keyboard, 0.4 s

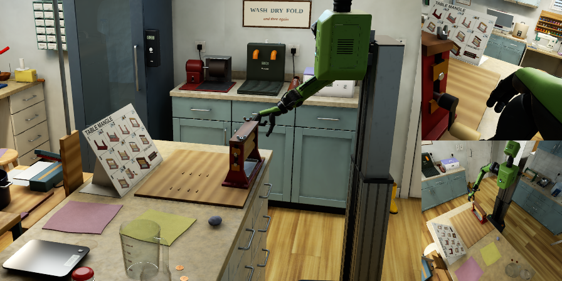R 230 765 2247, -29 91 -30, -95 -22 24, 50, tips 15 14 124, 24 79 125, 7 79 125, -10 40 66. Base. Camera 889, 0 34 94, 100 1 0

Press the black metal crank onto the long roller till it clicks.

> d4 r19 w6 i2 e1 l7
